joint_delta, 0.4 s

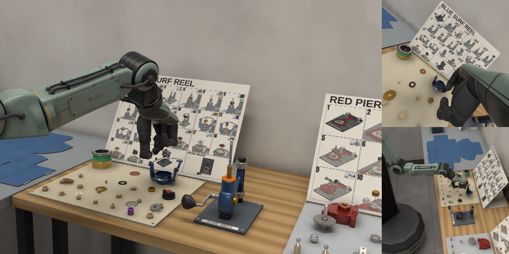R joints -27 14 91 15 -72 -26, 561 327 97, 0 -1 -100, 61 80 0, 10, tips 22 36 129, 24 77 131, 8 53 90, -13 48 80. Torso joints 730. Base. Camera 360 -660 440, 28 93 -25, 96 -28 5

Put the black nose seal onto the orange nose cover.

R411481437466596557501t500500500i500500500m499500500r500500500 B500500500
